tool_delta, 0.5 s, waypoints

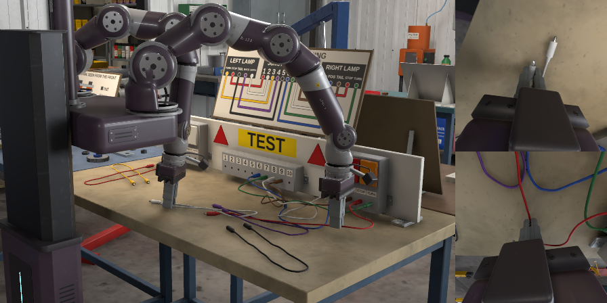R 276 493 1420, 0 100 1, 55 -1 84, 3. L -168 514 1648, -12 99 4, 29 0 96, 11. Base. Camera 530, 0 21 98, 100 0 0

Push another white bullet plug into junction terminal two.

R425483503500499505497 L520502503500500500489 B500500500
